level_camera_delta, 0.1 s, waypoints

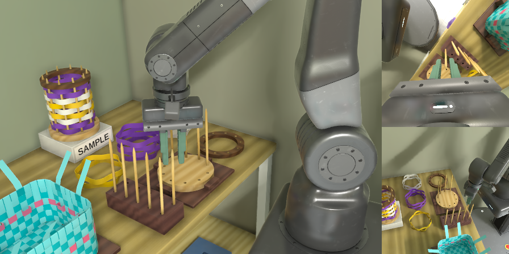R -52 456 729, -4 100 0, -99 -4 -14, 20. Camera 613, -2 47 88, 100 4 0

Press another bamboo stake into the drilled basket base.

R498544500500500500500
